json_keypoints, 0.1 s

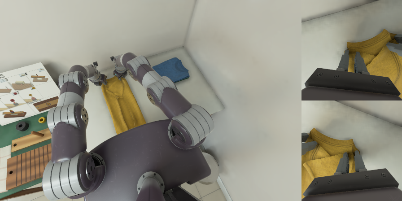R 636 -37 19, 22 12 -97, 50 -86 0, 21. L 634 95 20, 25 -11 -96, -44 -90 -1, 21. Base. Camera -1 -22 872, 40 -16 -90, -37 -93 0
{"right": {"points": [609.6, -52.3, 135.1, 625.5, -19.7, 18.9, 646.1, -55.2, 19.1]}, "left": {"points": [604.2, 108.3, 135.1, 624.7, 76.6, 19.3, 642.6, 113.3, 19.7]}, "base": [0.0, 0.0, 0.000]}

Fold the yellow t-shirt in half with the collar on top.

{"right": {"points": [607.6, -50.4, 131.0, 624.9, -20.0, 14.8, 643.0, -51.1, 14.9]}, "left": {"points": [602.9, 106.4, 131.0, 624.0, 76.8, 15.2, 639.8, 109.0, 15.4]}, "base": [0.0, -0.1, 0.000]}
